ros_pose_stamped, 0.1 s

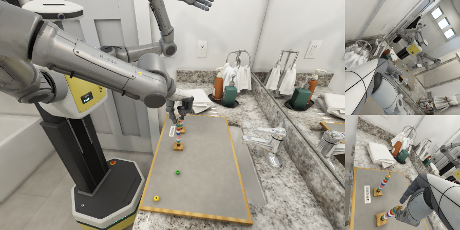R 603 -121 167, 0 0 -100, 59 81 0, 9, tips 16 33 134, 17 69 136, 7 47 78, -11 44 70. L 608 230 552, 50 -85 -19, -77 -53 35, 104, tips 9 10 133, 25 -112 135, 7 -113 135, -11 -113 131. Base. Camera 716 -609 512, -23 80 -55, 97 26 -2
right_pose: {position: {x: 0.6028, y: -0.1215, z: 0.1669}, orientation: {x: -0.309, y: -0.951, z: 0.002, w: 0.002}}
right_gripper: {position: 0.0090}
right_thumb: {thumb_x: 0.0156, thumb_y: 0.0325, thumb_z: 0.1342}
right_index: {index_x: 0.0166, index_y: 0.0689, index_z: 0.1356}
right_middle: {middle_x: 0.0069, middle_y: 0.0466, middle_z: 0.0782}
right_ring: {ring_x: -0.0108, ring_y: 0.0437, ring_z: 0.0702}
left_pose: {position: {x: 0.6077, y: 0.2304, z: 0.5517}, orientation: {x: 0.729, y: -0.255, z: 0.484, w: 0.411}}
left_gripper: {position: 0.1037}
left_thumb: {thumb_x: 0.0088, thumb_y: 0.0099, thumb_z: 0.1331}
left_index: {index_x: 0.0249, index_y: -0.1125, index_z: 0.1348}
left_middle: {middle_x: 0.0065, middle_y: -0.1125, middle_z: 0.1353}
left_ring: {ring_x: -0.0114, ring_y: -0.1133, ring_z: 0.1313}
base: {forward: 0.0000, left: 0.0000, turn_left: 0.000}

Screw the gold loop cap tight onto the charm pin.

right_pose: {position: {x: 0.6035, y: -0.1217, z: 0.1659}, orientation: {x: -0.113, y: -0.994, z: 0.002, w: 0.002}}
right_gripper: {position: 0.0085}
right_thumb: {thumb_x: 0.0158, thumb_y: 0.0326, thumb_z: 0.1342}
right_index: {index_x: 0.0165, index_y: 0.0684, index_z: 0.1356}
right_middle: {middle_x: 0.0069, middle_y: 0.0470, middle_z: 0.0795}
right_ring: {ring_x: -0.0108, ring_y: 0.0437, ring_z: 0.0714}
left_pose: {position: {x: 0.6089, y: 0.2286, z: 0.5515}, orientation: {x: 0.729, y: -0.256, z: 0.484, w: 0.410}}
